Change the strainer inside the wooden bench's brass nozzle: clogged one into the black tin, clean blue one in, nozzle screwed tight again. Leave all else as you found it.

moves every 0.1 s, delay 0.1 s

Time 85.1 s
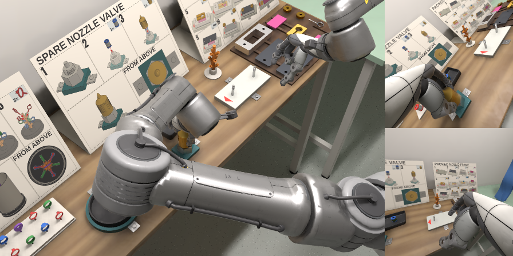C551 R557712464454588492483499598039t512513634i516588635m506547580r489543571e652649492 L497744434500600500543500410031t515474634i526427635m507425636r489453560e480648341

L501499499500479500500m500500499e502498520
L502499500500467500500t499504500i500497500m500497500
L502499500500455500500t499506500i500493499m500493499r500502504
L502499500500446501500i500491499m500492499r500501505e509501557
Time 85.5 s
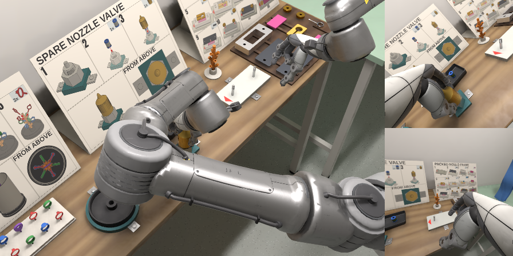C551 R557712464454588493483499598039t512513634i516588635m506547580r489543571e652649492 L497744434501600500567500426035t514476634i526425636m507423635r489453560e481648347

L502499501499443501500t500502500i500494500m500497500r500501506
L502498501499443501500i500499500r500501506
L502499500499443501500
L502499500499443501500m500501500r500502504e512513543
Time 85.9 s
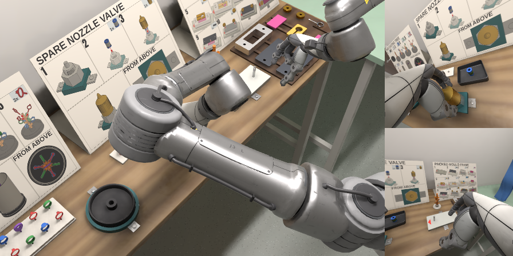C551 R557713464454588492483499598039t512513634i516588635m506547580r489543571e652649492 L497744434501600501600499495046t514480634i526417635m507418635r489455567e484650368

L502500500499443500500
L501499500499444500500
L501499499499444500500r500500501
L501499499500443500500
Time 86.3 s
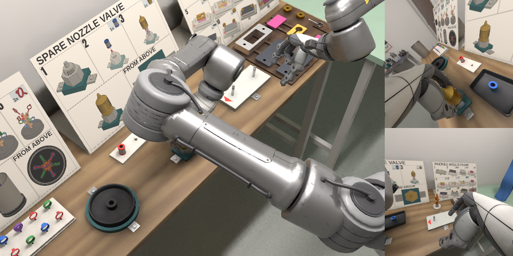C551 R557712464454588493483499598039t512513634i516588635m506547580r489543571e652649492 L497744434500600500572500569045t514480634i526419635m507418635r489457571e487656381

L501500499500443500500e499520508
L501500500500443499500
L501499500500444499500
L500499499500443500500
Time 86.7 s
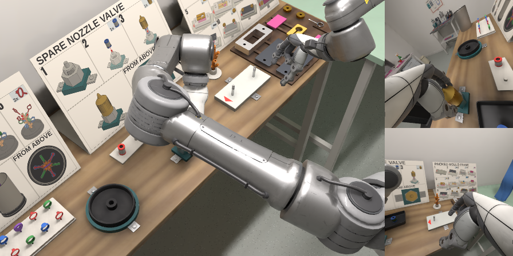C551 R557712464454588492483499598039t512513634i516588635m506547580r489543571e652649492 L498744434500600500499500600045t514480634i526419635m507418635r489457571e486663384

L500499499501443500500
L500500499501443500500e487508472
L500499499501443499500
L501499500501443499500
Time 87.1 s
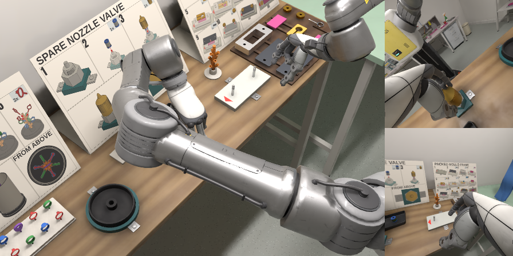C551 R557712464454588492483499598039t512513634i516588635m506547580r489543571e652649492 L497744434499600499427500568045t514480634i526419635m507418635r489457571e481669375

L501499500502443500500
L501499499502443500500
L501498499502443499500
L501498499502443499500e497488452
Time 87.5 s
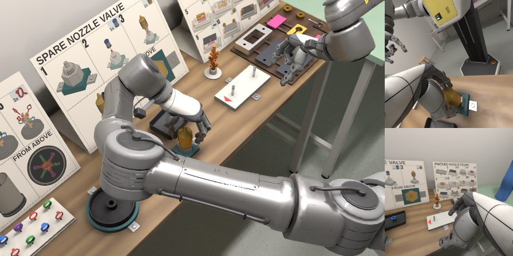C551 R557712464454588492483499598039t512513634i516588635m506547580r489543571e652649492 L497744434499600499400499494045t514480634i526419635m507418635r489457571e476669356

L501498500502443500500
L501497500502444500500
L501497500502449500500
L502498500502454500500
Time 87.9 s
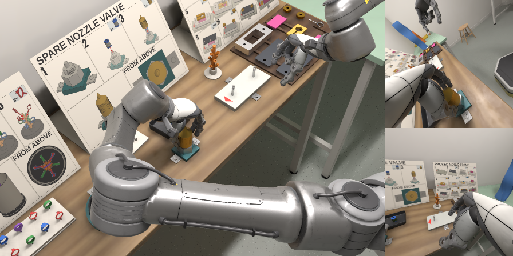C551 R557712464454588492483499598039t512513634i516588635m506547580r489543571e653649492 L497744434499600498435498424045t514480634i526419635m507418635r489457571e476662338

L502498500502469500500
L502497500502487500500
hold
hold
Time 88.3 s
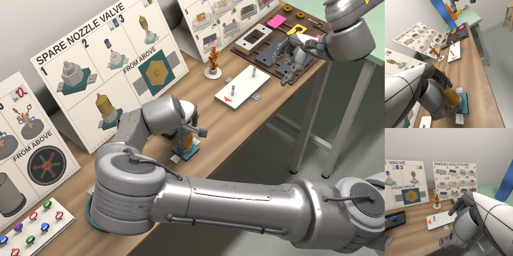C551 R557712464454588492483499598039t512513634i516588635m506547580r489543571e653649492 L498744434500600500475500403045t514480634i526419635m507418635r489457571e479653335

hold
hold
Lt500498500i500502500m500503500
Lt501496500i500504500m500505500
Lm500505500
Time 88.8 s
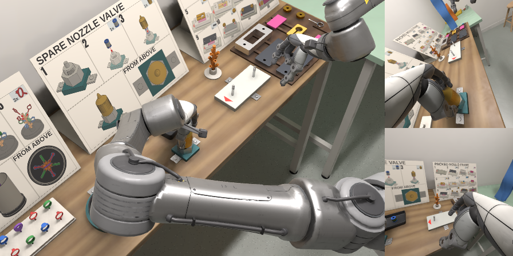C551 R557712464454588492483499598039t512513634i516588635m506547580r489543571e652649492 L497744434500600500475500403044t514480634i526419635m507419635r489457571e479653335

Lt501496500i500504500m500505500
Li500504501m500505500
Lt500501500m500505500
Li500505500m500501500
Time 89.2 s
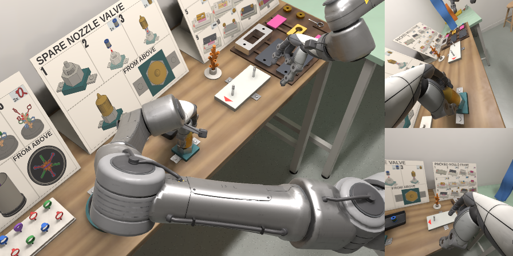C551 R557712464454588492483499598039t512513634i516588635m506547580r489543571e652649492 L497744434500600500475500403035t514476634i526424635m507425636r489457571e479653335

Lt500502500i500507499
hold
Lt500495500i499503499m500504499
Lt502479496i498509497m499511496r500500498
Lt504464488i497517494m499518492r500500497
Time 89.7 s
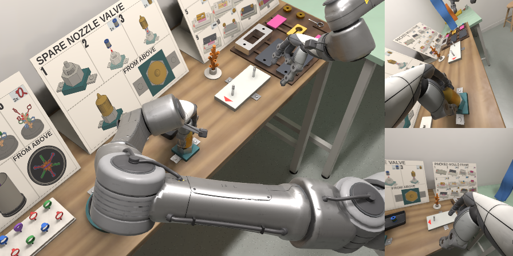C551 R557712464454588492483499598039t512513634i516588635m506547580r489543571e652649492 L497744434500600500475500403033t514476634i526429635m507427636r489457571e479653335

Lt503465488i498518494m499518493r500500497
L501498500t503469490i498517495m500517494r500500497
L501498500500505500500t502470491r500500497
L501499500499519501500t502470490r500500497
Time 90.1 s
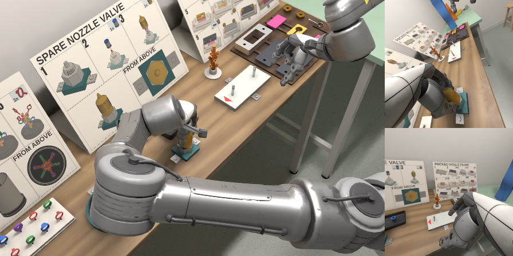C551 R557712464454588492483499598039t512513634i516588635m506547580r489543571e652649492 L497744434500600500474500403029t515474634i526430635m507428635r489456568e479653335

L501499499500535501500t502470490r500499497
L501499499500547500500t503465487i497518494m499518492r500499497
L501499500500554499500t504461485i496520493m499520491r500499497
L501499501500557499500t504458482i496522491m499522489r500499497
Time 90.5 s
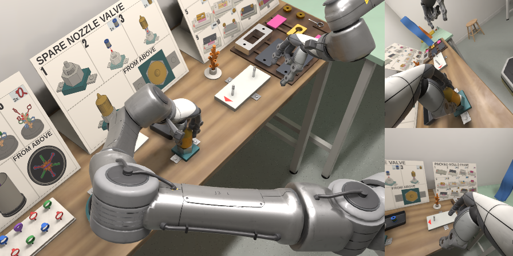C551 R557712464454588493483499598039t512513634i516588635m506547580r489543571e652649492 L497744433499600500429500429029t515474634i527430635m507428635r489456564e476662337

L502499501500557500500t504458482m499522490e501514552
L502499501499557501500t504458482r500499498
L502499501499556501500t504458482i496522492r500499499
L502499501499556501500t504458482r500499499
